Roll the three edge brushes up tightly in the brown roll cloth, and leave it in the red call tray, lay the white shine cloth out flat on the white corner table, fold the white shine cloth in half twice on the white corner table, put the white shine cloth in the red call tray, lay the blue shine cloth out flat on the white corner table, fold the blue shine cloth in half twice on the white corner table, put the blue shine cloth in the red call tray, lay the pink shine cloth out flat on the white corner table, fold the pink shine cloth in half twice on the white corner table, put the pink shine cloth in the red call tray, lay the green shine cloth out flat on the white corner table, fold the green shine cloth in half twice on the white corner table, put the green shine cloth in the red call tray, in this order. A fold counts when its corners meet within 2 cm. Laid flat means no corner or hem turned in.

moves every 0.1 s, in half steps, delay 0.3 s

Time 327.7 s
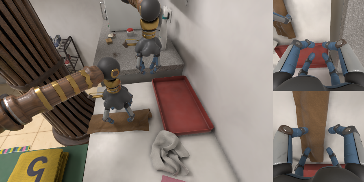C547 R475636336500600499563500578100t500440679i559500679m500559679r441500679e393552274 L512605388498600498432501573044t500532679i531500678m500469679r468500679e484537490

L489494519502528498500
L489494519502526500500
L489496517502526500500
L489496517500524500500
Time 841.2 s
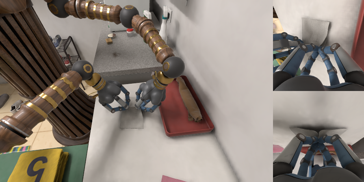C547 R481634346552586498563463568002t500487674i511501673m499508672r490498672e392570259 L502633345454589502565532569002t500510674i511502675m500489674r488503674e489554438

R496468504 L494468502
R494468502 L494468504
R494468502 L494468504
R496470502e506476500 L494468504
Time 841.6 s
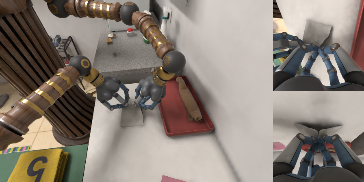C547 R481628346552585498563463568002t500487674i511501673m499508672r490498672e393567258 L501627345455589502565532569002t500510674i511502675m500489674r488503674e489551439

R496470504e506478500 L496470502
R496472504 L496472502
R496476502 L494474502
R496476502 L496478504e500488494
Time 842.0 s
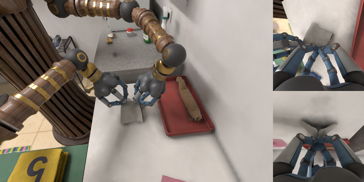C547 R480621346552585497564463568002t500487674i511501673m499508672r490498672e393562258 L501621346455589502565532569002t500510674i511502675m500489674r488503674e490547440

R496482502 L496482504
R498488502 L498486504
R498492502 L498492502
hold
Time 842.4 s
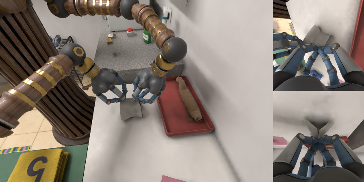C547 R479616347552586498563464568002t500487674i511501673m499508672r490498672e393560257 L500616346455589502565532569002t500510674i511502675m500489674r488503674e490544440

hold
hold
hold
hold
